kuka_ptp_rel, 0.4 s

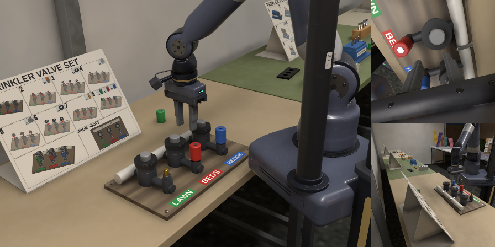R joints -51 28 107 0 45 118, 288 284 129, 0 0 -100, 92 38 0, 38. Torso joints 541. Base. Camera -670 701 646, 82 -36 -44, -42 -91 -5

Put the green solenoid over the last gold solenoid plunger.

PTP_REL {A1 10.53, A2 7.50, A3 -11.41, A4 -0.13, A5 3.85, A6 -40.46}
GRIP(46.4)
